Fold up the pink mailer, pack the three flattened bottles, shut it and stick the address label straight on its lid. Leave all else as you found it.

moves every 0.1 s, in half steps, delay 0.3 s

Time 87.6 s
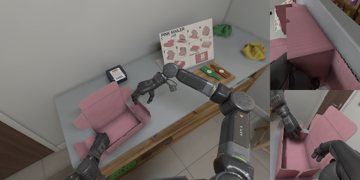C552 R493664356477596481405474484053t515513624i524581625m507580625r490540566l478539559e587638328 L429698321449558563423501436000t511460623i524447626m506447624r490457556l478458551e380661222

R525520537509464509500
R520516530508470508500
R517512523505476506500
R510508513504484505500
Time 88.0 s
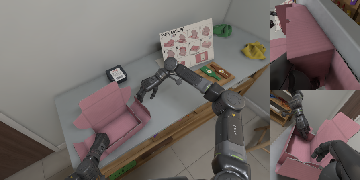C552 R498669364474595481415468459053t515513624i524581625m507580625r490540566l478539559e581641331 L429698321449558563423501436000t511460623i524447626m506447624r490457556l478458551e380661222

R504504505
R500500500
hold
hold
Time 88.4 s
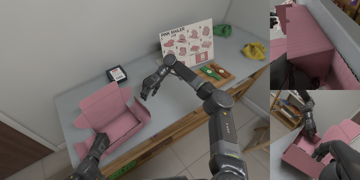C552 R502672370472594480425465444053t515513624i524581625m507580625r490540566l478539559e573642333 L429698321449558563423501436000t511460623i524447626m506447624r490457556l478458551e380661222

Lt506485495i499506498m500505498
hold
hold
R497498497
hold
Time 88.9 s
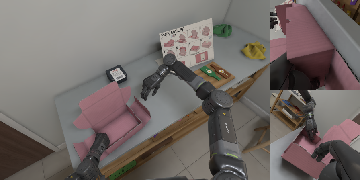C552 R502672370472594480425466443053t515513624i524581625m507580625r490540566l478539559e573642333 L429698321449558563423501436000t511460623i524447626m506447624r490457556l478458551e380661222

hold
hold
R495534494497500503500
R488566488494500507500e499532498
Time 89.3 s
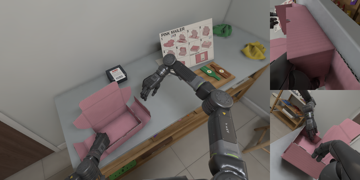C552 R501672370472594480425466443053t515513624i524581625m507580625r490540566l478539559e572642333 L429698321449558563423501436000t511459623i524446626m507446625r490457556l478458551e380661222

R478560481490500511500
R470520476488500516500
R463494471487500519500
R459492468485500520500 Lt505485494i498508497m499506497
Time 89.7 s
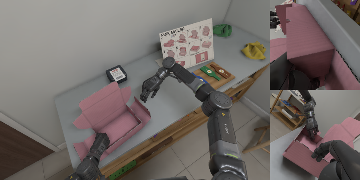C552 R500678369471593478426463444053t515513624i524581625m507580625r490540566l478539559e573646333 L429698321449558563423501436000t511459623i524446626m507446625r490457556l478458551e380661222

R452496462484500523500e491544495
R444504457481500526500e485564491
R440512454479500527500e478578486
R446518456481500526500t500501500i500499500e475576483
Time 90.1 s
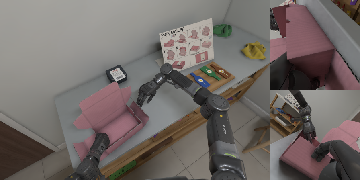C552 R492680363459585469432448448053t515513624i524581625m507580625r490540566l478539559e572653332 L429698321449558563423501436000t511459623i524446626m506446625r490457556l478458551e380661222

R452514462495500509500
R461506467510500489500
R472498477518500477500
R482502484516500477500
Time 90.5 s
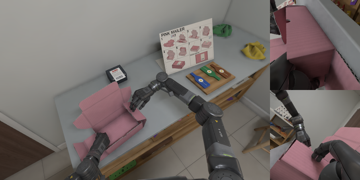C552 R482682355446574459441433455053t515513624i524581625m507580625r490540566l478539559e569664330 L429698321449558563423501436000t511459623i524446626m506446624r490457556l478458551e380661222

R487506490515500480500
R489506490515500480500t500501500
R490506491517500479500m499499500
R492510492516502477500i500499500m499498500
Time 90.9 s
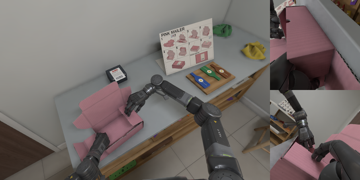C552 R477683351454582466435443450052t515513624i524580625m507581625r490540566l478539559e568663330 L429698321449558563423501436000t511459623i524446626m506446624r490457556l478458551e380661222

R496518495511500484500t500507500i499497500m500497500l501500500
R499526498504500494500t500508500i499496500r500500498l501500499
R503530501496500506500t500508500m500497500l501500498
R503530501492502512500i500497500m500496500r500500497
